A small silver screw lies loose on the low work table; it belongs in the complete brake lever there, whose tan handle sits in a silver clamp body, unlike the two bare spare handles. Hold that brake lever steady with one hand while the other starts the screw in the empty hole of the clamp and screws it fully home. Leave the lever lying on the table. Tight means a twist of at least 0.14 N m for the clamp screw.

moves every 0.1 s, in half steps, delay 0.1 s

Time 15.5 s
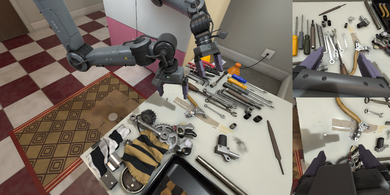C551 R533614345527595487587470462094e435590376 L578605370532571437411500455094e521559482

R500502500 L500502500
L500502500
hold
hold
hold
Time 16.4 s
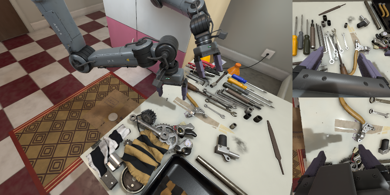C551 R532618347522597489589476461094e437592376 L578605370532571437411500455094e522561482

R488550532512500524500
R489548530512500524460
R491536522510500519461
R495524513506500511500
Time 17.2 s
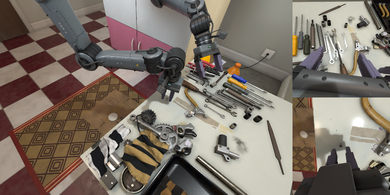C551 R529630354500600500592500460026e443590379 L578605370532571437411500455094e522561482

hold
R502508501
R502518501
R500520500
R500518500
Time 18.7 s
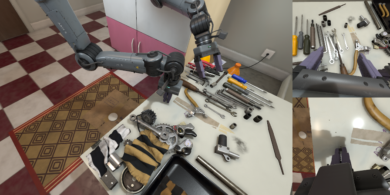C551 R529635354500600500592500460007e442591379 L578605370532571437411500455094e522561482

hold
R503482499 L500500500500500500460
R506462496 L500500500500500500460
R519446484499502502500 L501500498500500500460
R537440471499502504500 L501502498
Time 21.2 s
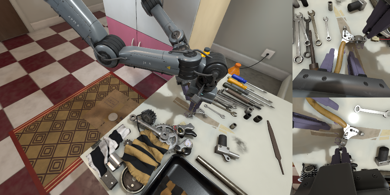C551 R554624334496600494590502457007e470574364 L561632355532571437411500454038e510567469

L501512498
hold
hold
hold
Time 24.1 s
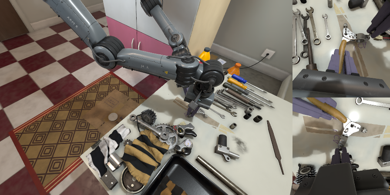C551 R552628331496600495590502457007e469575363 L561635355532571437411500455016e510567467

R500508500
R500510500
R500510500
R500510500
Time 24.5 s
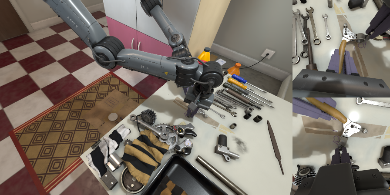C551 R552630331496600495590502457007e469575363 L561635355532571437411500455016e510567467

R500510500
R501508498
R500496500
hold
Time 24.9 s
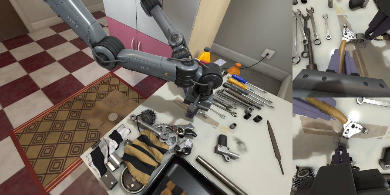C551 R552631331496600494590502457007e469575363 L561635355533571437411501454016e509567467

hold
hold
hold
hold
R500502500500516500500
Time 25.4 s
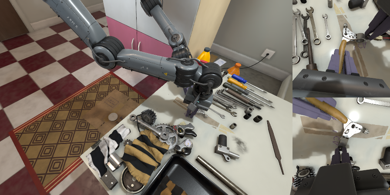C551 R552631331496600494590501457007e468575363 L561635355532571437411500455016e510567467

R498504499499536497500
R497502501499554497500
R495502502497570497500
R496502505497580497500
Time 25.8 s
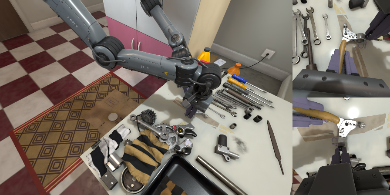C551 R551631331495600495572500431007e468575364 L561635355533571437411500454016e509567467

R496502505498582495500
R496500505497574497500
R499500504497558497500
R499500502499534497500
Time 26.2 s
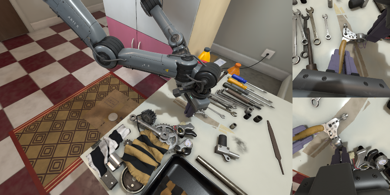C551 R551631332495600495523496403007e468576365 L561635355533571437411501454016e509567467

hold
hold
R501500498500500500510
R501500498500500500505
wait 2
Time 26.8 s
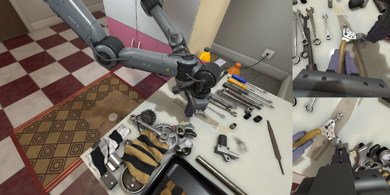C551 R551631333496600495513495401007e469576365 L561635355533571437411500454016e509567467

hold
hold
hold
hold
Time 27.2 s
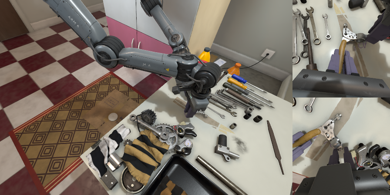C551 R551631332496600495513495401017e469576365 L561635355532571437411500455016e510567467

hold
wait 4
R496500500
R492500499
R493504497
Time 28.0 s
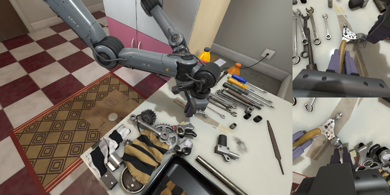C551 R550631332496600495513495401012e468576365 L561635355532571437411500455016e510567467

R496506499
R500508500
R502506501
R500510500
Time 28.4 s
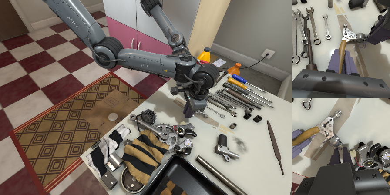C551 R549632332496600495513495401012e467576365 L561635355533571437411501454016e509567467

R497512501
R499500502 L499500502500500500500
hold
hold
hold
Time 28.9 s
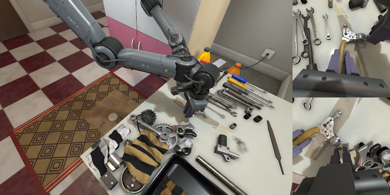C551 R549632332496600495513495401012e468576365 L561635355533571437411501454016e509567467

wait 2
R492498499
R485494501
R484494496500506500500
R488498491498516499500
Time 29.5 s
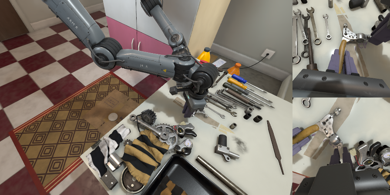C551 R548631332496600495513495401012e466578365 L562635355533571437411501454016e510567467

R493498485498534499500
R499498480499550497500
R512498481497560497500
R522500487497560497500
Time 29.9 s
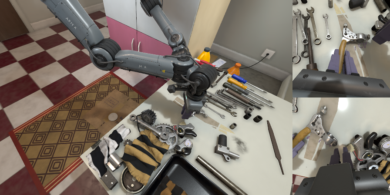C551 R546631329496600495483494402012e467576363 L561635355533571437411501454016e510567467

R531500491497548497500
R533502493498530499500
R525502507500514500500
R514500520
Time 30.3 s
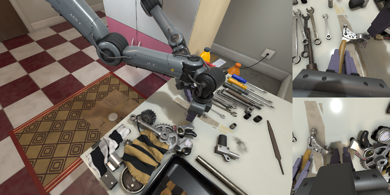C551 R552631327495600495454493411012e474571364 L561635355533571438411501454016e509567467

R499502519
R490502515
R486502514
R486502514
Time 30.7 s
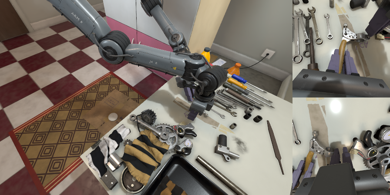C551 R553631329496600494452492413011e474571365 L562635356533571438411501454016e510567468

R486502514
R486502514
R486502514
R487500512 L497500492
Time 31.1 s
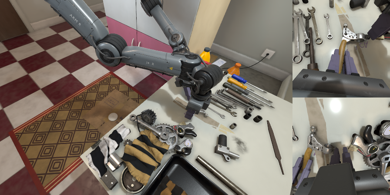C551 R550631330496600494452492413011e471574365 L562635356533571438411501454016e510567468

R485498499
R488496487
R503496482
R521500484
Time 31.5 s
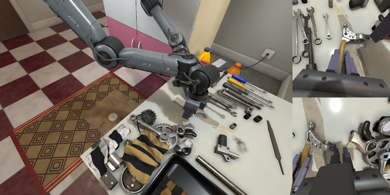C551 R547631330495600494452493412012e468575364 L562635355533571438411501454016e510567467

R530500490500500500500
R526502495
R517502506
R510502519
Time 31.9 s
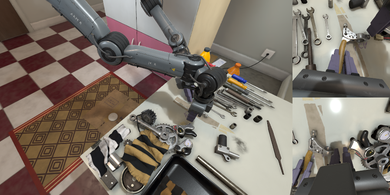C551 R552631327495600495452493412012e474571364 L562635355533571438411501454016e509567467

R500502517
R490502515
R486502514
R486502514
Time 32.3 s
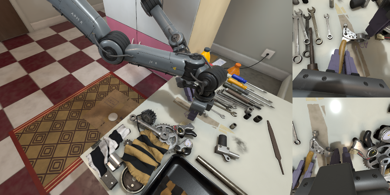C551 R553631329495600494452492413011e474571365 L562635356533571438411501454016e510567468

R486502514
R488502515
R488502515
R487502512
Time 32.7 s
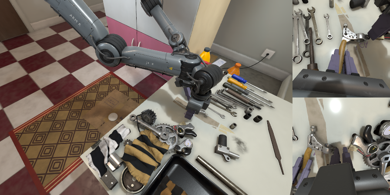C551 R550631330496600493452492413011e471574365 L562635356533571438411501454016e510567468

R485500501
R485496488
R502496484
R521500484
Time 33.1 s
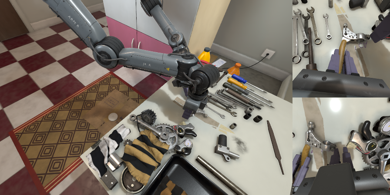C551 R547631330495600494452493412012e468576364 L562635355533571438411501454016e510567467

R530502488
R528502494
R519502507
R508502518
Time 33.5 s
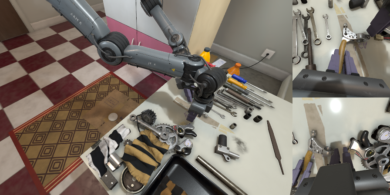C551 R553631327495600495452493412012e474571364 L562635355533571438411501454016e509567467

R497502518
R490502515
R486502514
R486502514
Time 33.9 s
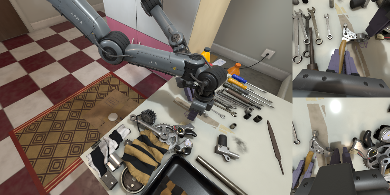C551 R553631329495600494452492412011e474571365 L562635356533571438411501454016e510567468

R486502514
R488502515
R488502515
R487502512
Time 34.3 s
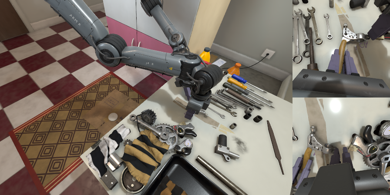C551 R550631330496600493452492413011e471574365 L562635356533571438411501454016e510567468

R485500501
R485498488
R502498484
R521498484
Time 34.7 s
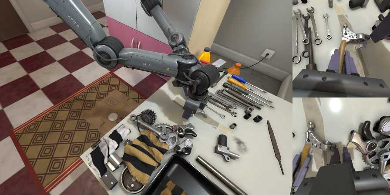C551 R547631330495600494452493412012e468576364 L562635355533571438411501454016e510567467

R530500488
R527502491
R513500494
R501500498
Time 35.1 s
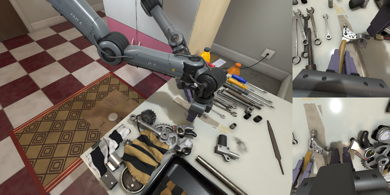C551 R553631327495600495452493412012e474571364 L562635355533571438411501454016e509567467

hold
hold
R506500511
R509502521
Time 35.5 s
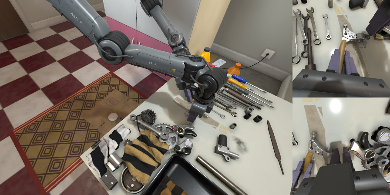C551 R552631326495600495452493412012e474570364 L561635355533571438411501454016e509567467

R501502520
R492502516
R486502514
R486502514
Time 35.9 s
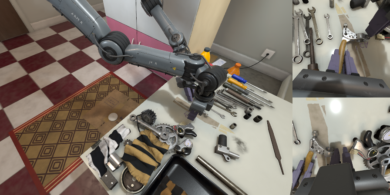C551 R553631329495600494452492412011e474571365 L562635356533571438411501454016e510567468

R486502514
R488502515
R486502514
R487502512
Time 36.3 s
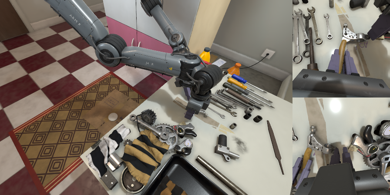C551 R550631330496600493452492413011e471574365 L562635356533571438411501454016e510567468

R485498499
R488496487
R505496482
R521500484
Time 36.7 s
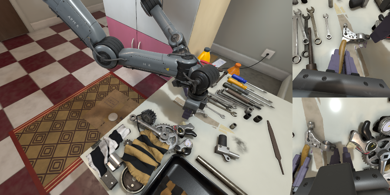C551 R547631329495600494452493412012e469575364 L561635355533571438411501454016e510567467

R530500490e535470503
R526502493e533472504
R519502505
R510504519
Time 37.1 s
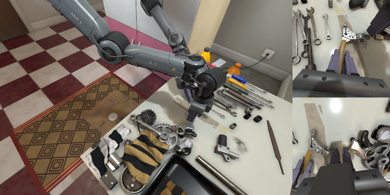C551 R552631327495600495452493412012e475570364 L562635355533571438411501454016e509567467

R497502518
R490502515
R486502514
R486502514
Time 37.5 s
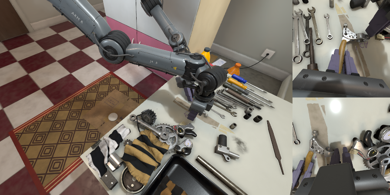C551 R553631329495600494452492412011e474571365 L562635356533571438411501454016e510567468

R486502514
R488502515
R488502515
R487502512
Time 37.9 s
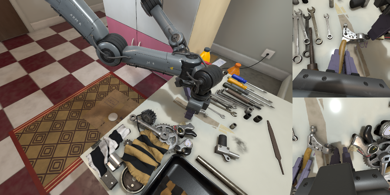C551 R550631330496600493452492413011e471573365 L562635356533571438411501454016e510567468

R485500501
R486498486
R502498484
R521498484
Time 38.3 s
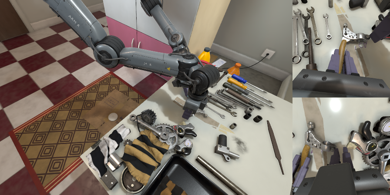C551 R547631330495600494452493412012e469575364 L562635355533571438411501454016e510567467

R530500490
R526502493
R517502506
R510502519
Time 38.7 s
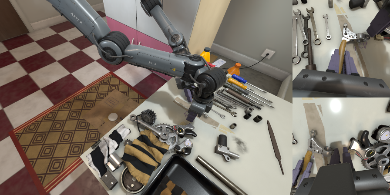C551 R553631327495600495452493412012e475570365 L562635355533571438411501454016e510567467

R498504516
R490504515
R485504516
R485504516
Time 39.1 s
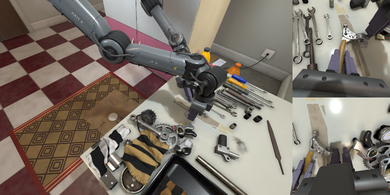C551 R553631328496600494452492412011e474571365 L562635355533571438411501454016e510567468

R485504516
R485502516
R485502516
R487502512
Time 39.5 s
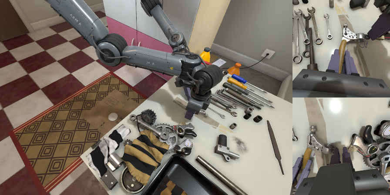C551 R550631330496600493452492413011e471574365 L562635355533571438411501454016e510567468

R485500499
R488498487
R503498482
R521498484
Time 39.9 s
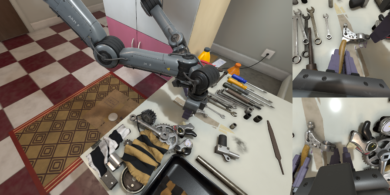C551 R547631330495600494452493412012e469575364 L562635355533571438411501454016e510567467

R530500490
R526502493
R513502494
hold
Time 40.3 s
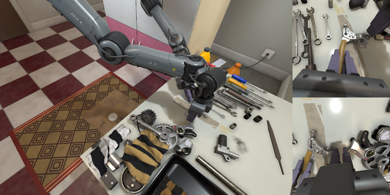C551 R552632327495600495452493412012e475570364 L562635355533571438411501454016e509567467

hold
hold
R506500513
R509502523
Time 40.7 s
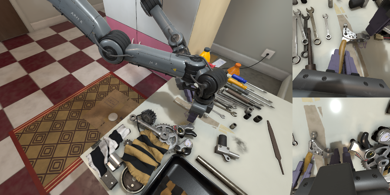C551 R552632326495600495452493412012e475570364 L561635355533571438411501454016e509567467

R502502518
R492502516
R486502514
R486502514
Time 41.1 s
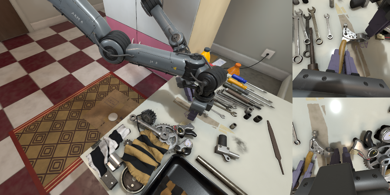C551 R553632329496600493452492412011e474571365 L562635356533571438411501454016e510567468

R486502514
R486502514
R488502515
R487502512
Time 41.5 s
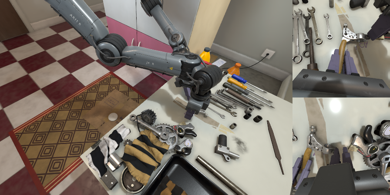C551 R550632330496600493452492413011e471574365 L562635356533571438411501454016e510567468

R485498499
R488496487
R505498482
R521500484
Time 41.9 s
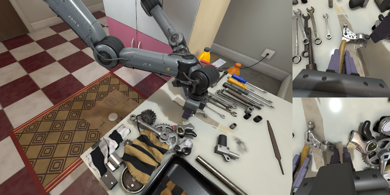C551 R547631330495600494452493412012e469575364 L561635355533571438411501454016e510567467

R530500490
R525500490
R513500494
hold
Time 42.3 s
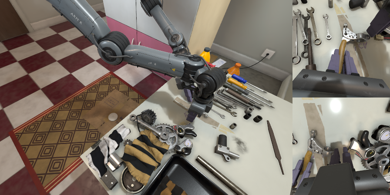C551 R552631327495600495452493412012e474570364 L562635355533571438411501454016e509567467

R498502499
hold
R501500503
R506500511
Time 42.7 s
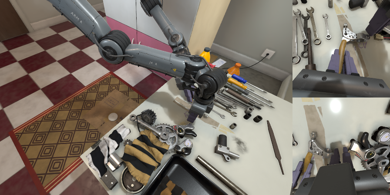C551 R552632326495600495452493412012e475570364 L561635355533571438411501454016e509567467

R509502521
R504502517
R495502513
R491502512
